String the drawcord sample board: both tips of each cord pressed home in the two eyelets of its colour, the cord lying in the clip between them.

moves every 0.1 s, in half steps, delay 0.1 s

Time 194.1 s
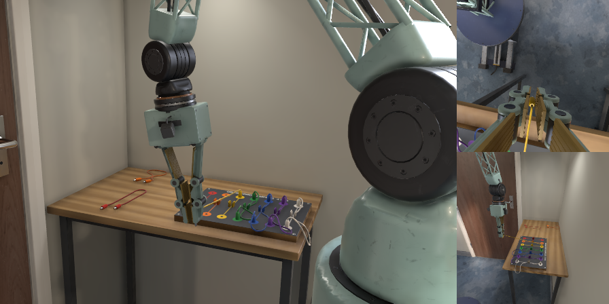C515 R481598485516599495406517530009e491402459

R496568498
R498562499
R502546505
R503530512
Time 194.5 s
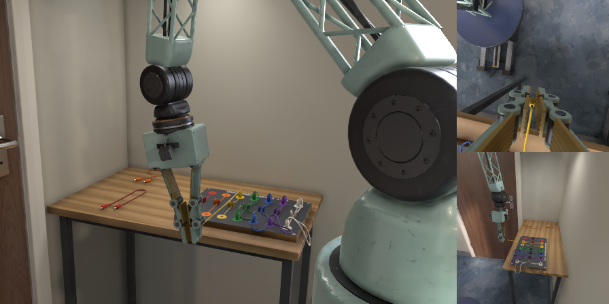C515 R481609485517598494406518530009e485411467

R509508519501502503500
R514488522502506501500
R528468526502514501500
R543452526504526502500
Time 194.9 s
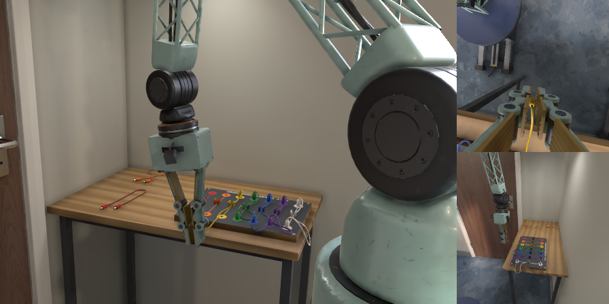C515 R483611489516599495407517533009e486414470

R562436524504540500500
R573428522504550500500
R575428523505556498500
R573438522505560498500
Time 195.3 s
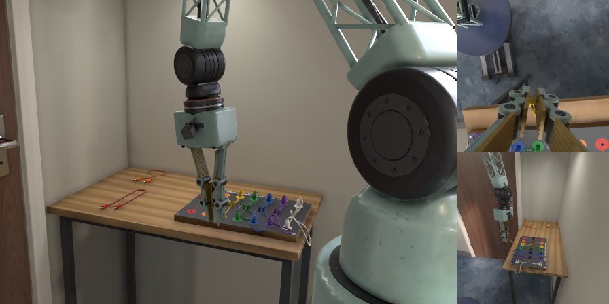C515 R496598494512599494421513560009e502403468

R562468519506564496500
R546498521508570497500
R522532523509574495500
R503544528511572494500
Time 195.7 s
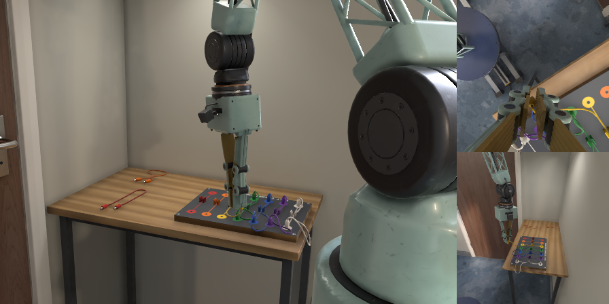C515 R507593498509599493458510590009e516397467

R478540545513560495500
R457524562513546495500
R451512574511532494500
R456508579511522496500
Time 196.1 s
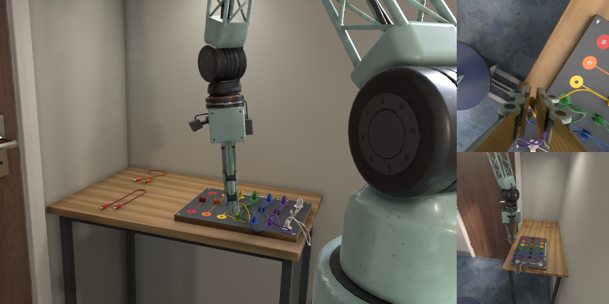C515 R502600508511599496498504600009e512404474

R475506579509512500500
R492504571506506501500
R502506554
R502502534
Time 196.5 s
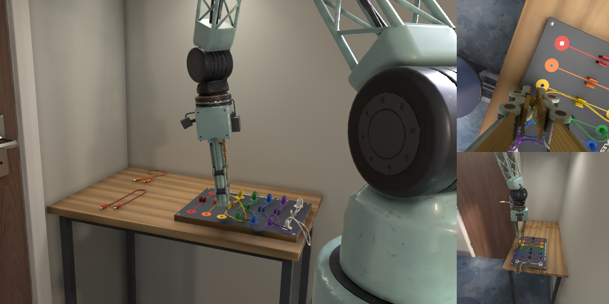C515 R498601523512599498506501600009e508409479

R504500515
hold
hold
hold
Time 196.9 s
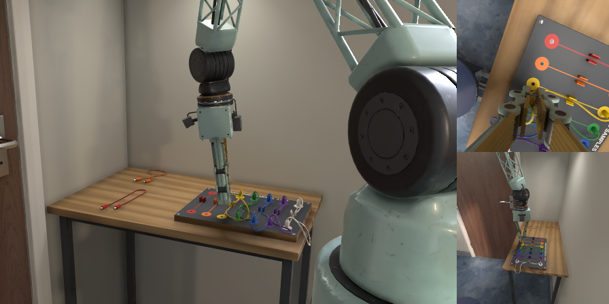C515 R498601526512599499506500600009e509411481

hold
hold
hold
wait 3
R483514499502500501500
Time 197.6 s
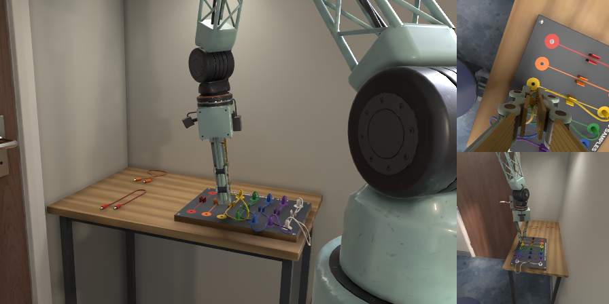C515 R498601526512599499506500600009e509410481

R470528499504500502500
R473532501
R489522500
R498512499
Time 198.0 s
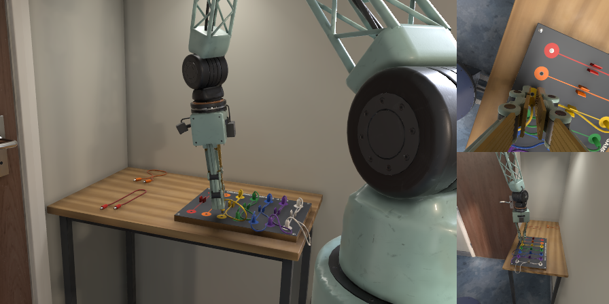C515 R494605526512599500506499600009e505414483

R503510499
R503506499
R503506499
R503508499
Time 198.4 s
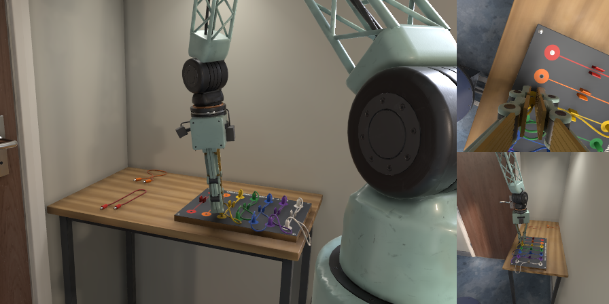C515 R494608526511599501506498600009e505415484

R502512501
R502516501
R503522499
R503522499501500503500
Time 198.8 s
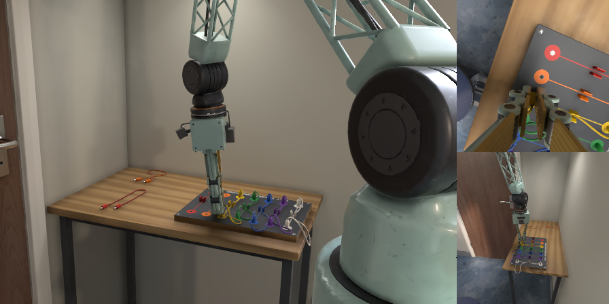C515 R494608526511599501506498600009e505416484

R503518499
hold
hold
R502508501
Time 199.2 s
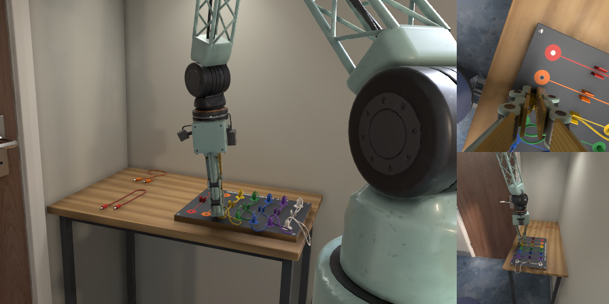C515 R494610526510600502506498600009e505417485

R500502500499500502510
R500500500
hold
hold
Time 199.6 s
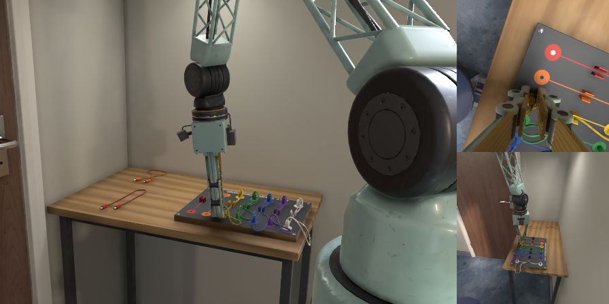C515 R494610526510599501506499600019e505417485

R500498500
R496492500
R488482503
R476466515500496500500
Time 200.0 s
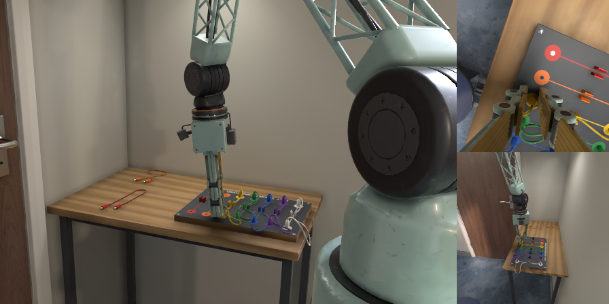C515 R494609526510599501506498600020e505416485

R464456530500492500500
R453456556498484499500
R444462580497478501500
R436480603497470501500
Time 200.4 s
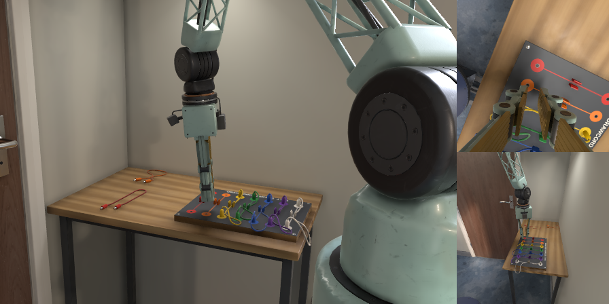C515 R486600534510599501498499600020e504413481

R431494614499466502500
R427508618501464503500
R426512620501464503500
R427512623503464503500
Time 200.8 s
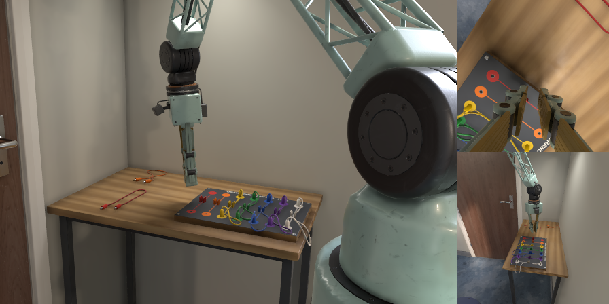C515 R471599557509600501475502597020e500423488

R424514624503464503500
R425512622505464504500
R425514622505464504500
R427518618505464504500
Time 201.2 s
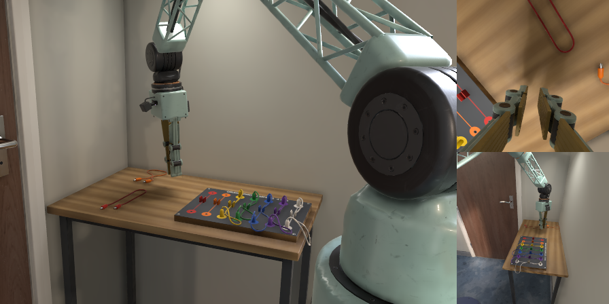C515 R456601582508600501451503587020e493440498

R431520614506468505500
R440526598506474505500
R453528580507482503500
R470526552507490503500
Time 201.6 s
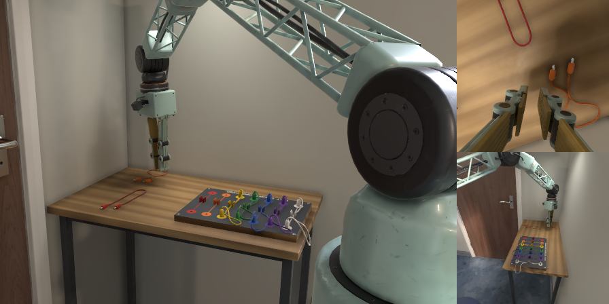C515 R444604601507600501435504576020e487463508

R483520528
R494510513
hold
hold
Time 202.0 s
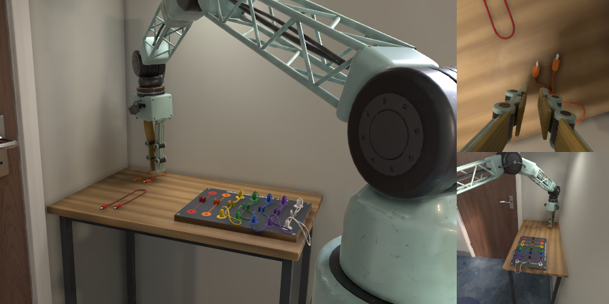C515 R440607608506600503432502573020e485473511

hold
R488516488501504503500
R478530475501508503500
R480536476
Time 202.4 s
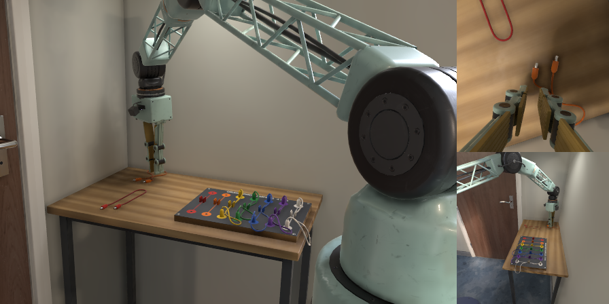C515 R439608608505600505433500574020e485472511

R488528488
R496518498500502500500
R498514499
hold
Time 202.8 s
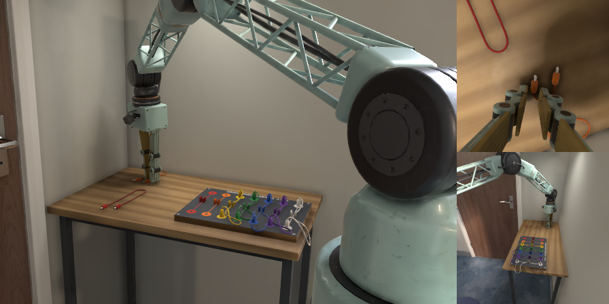C515 R436615605505600505435500576020e483474510

hold
hold
R500502500500500500490
hold
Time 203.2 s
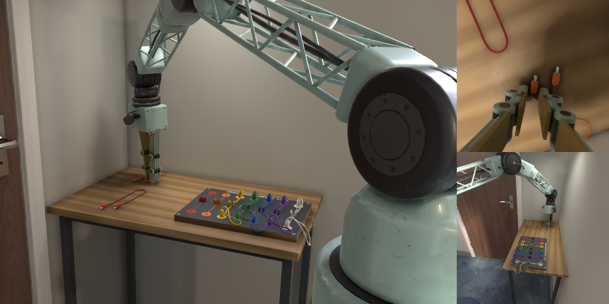C515 R436615605505600505435499576020e483474510

hold
hold
hold
hold
R498492504500498500495
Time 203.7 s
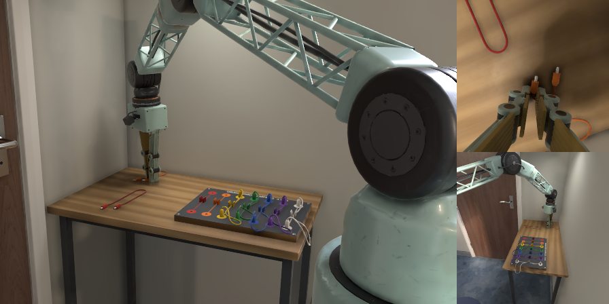C515 R436615605505600505435499576010e483474510

R498482510501494498495
R495460531505484494495
R495442550509472489500
R507422567515462487500
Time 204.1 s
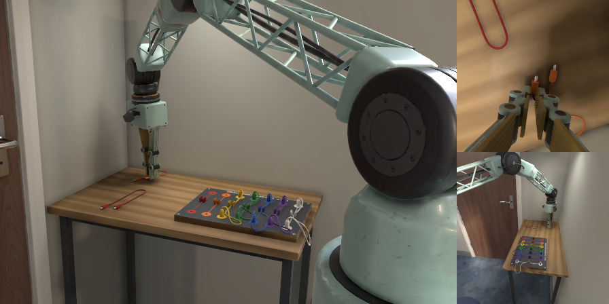C515 R436612607506600507431499573009e482474510

R524410574520458485500
R526398569522456486500
R514392561521458488500
R482392549519466491500
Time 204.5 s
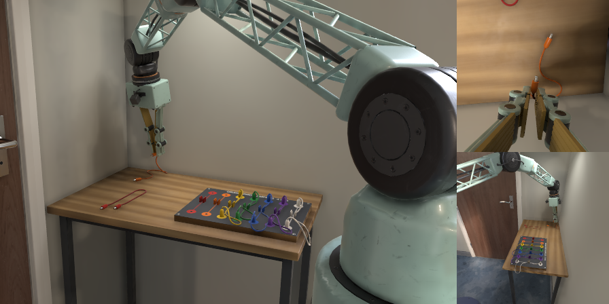C515 R439594621511597520413500550009e483469509

R451392535516474494500
R439392514511484494500
R449394492
R479398464
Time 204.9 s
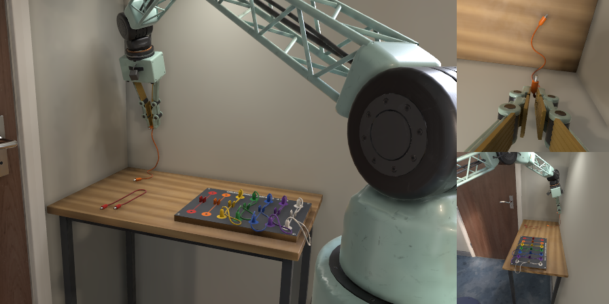C515 R431571628510594531405500532009e481461504

R505400441
R512400424
R503398420
R481398421
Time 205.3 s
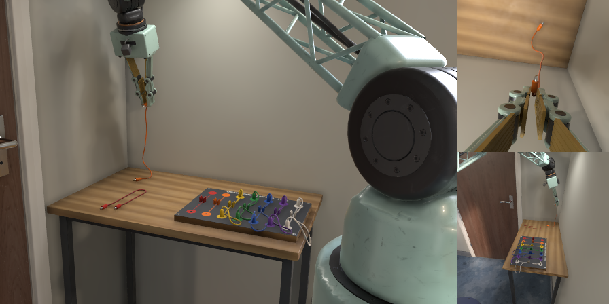C515 R430551618510593535405498531009e483441493

R459398426
R451396438
R456392452
R479394460496504498500
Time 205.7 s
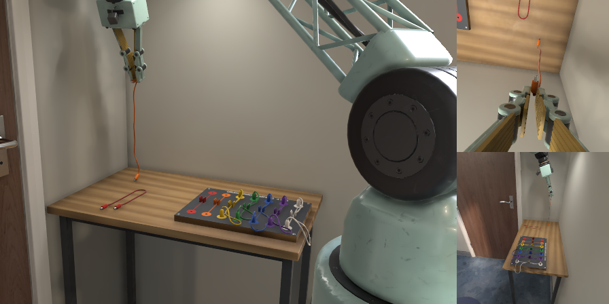C515 R423529603510594534405499531009e483426481

R499408462496506498500
R519440454497510501500
R528470442497512501500
R541492424498514499500
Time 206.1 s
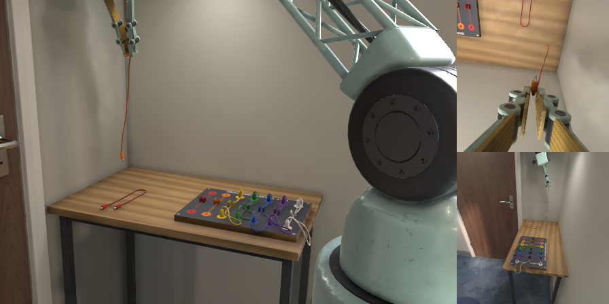C515 R422511594512594533406499535009e484418473

R547496411496518498500
R555498393496522498500
R561498379495526498500
R572498361495528498500
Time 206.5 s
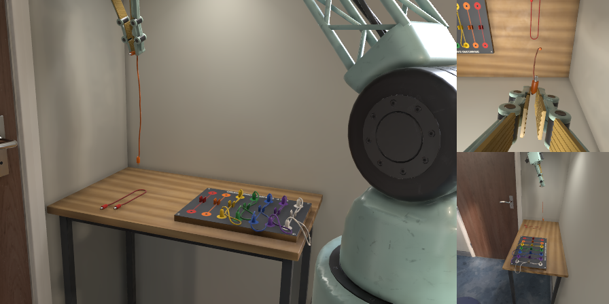C515 R432510577514594532411498546009e491402460

R577498348495532498500
R583498340493534497500
R583498340491534496500
R581498350491532496500
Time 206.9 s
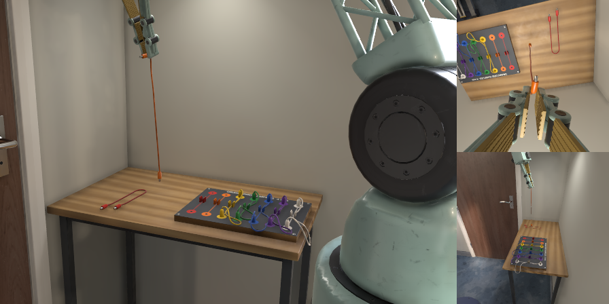C515 R445510551519593531420496560009e502385439

R575498363490532498500
R568500379490530498500
R561506394491526496500
R551524411493522497500
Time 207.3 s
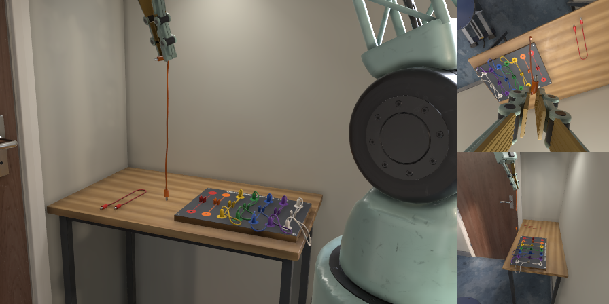C515 R463510517525594525436496577009e514374422

R543546425493518497500
R534574445495514498500
R525596459495512498500
R516608474496508498500
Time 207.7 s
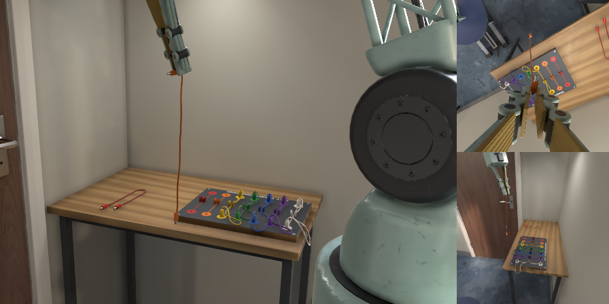C515 R473519501529594520446499584009e517372416

R510612487497504501500
R507610503500504500500
R510608522503504497500
R515600549507506490500
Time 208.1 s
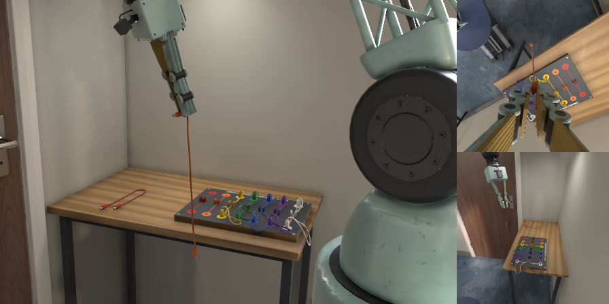C515 R475539498531594517450501587009e508378426

R525592571513510482500
R529580586515512476500
R531574593516512474500
R532568595517512472500
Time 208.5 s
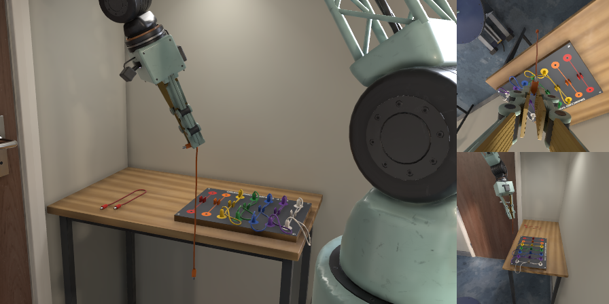C515 R479559508541590518456502590009e493392444

R532566594517512472500
R531566593517510472500
R530564590515508472500
R528564589515508472500
